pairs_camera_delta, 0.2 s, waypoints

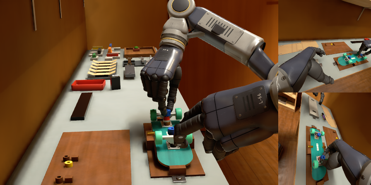R 63 36 904, 3 97 26, -53 24 -82, 5, tips 15 33 124, 15 61 125, 7 45 63, -10 43 56, -22 42 51. L 117 61 578, 0 50 87, 100 -4 2, 91, tips 15 6 124, 24 -100 125, 6 -101 125, -10 -40 66, -21 -39 59. Base. Camera 331, -3 -97 -26

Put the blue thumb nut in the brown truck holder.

R: position x=+0 y=-1 z=+1 rotation rx=-0.3 ry=-8.7 rz=-2.4 grip=-5 thumb thumb_x=+1 thumb_y=+3 thumb_z=-1 index index_x=+1 index_y=-6 index_z=-2 middle middle_x=+0 middle_y=-1 middle_z=+1 ring ring_x=+0 ring_y=+0 ring_z=+1 little little_x=+0 little_y=+0 little_z=+1 | L: position x=+0 y=+0 z=+0 grip=+1 thumb thumb_x=+0 thumb_y=+1 thumb_z=+0 middle middle_x=+0 middle_y=+0 middle_z=+0 ring ring_x=+0 ring_y=+0 ring_z=+0 little little_x=+0 little_y=+0 little_z=+0 | base forward=+0 left=+0 turn_left=+0.0
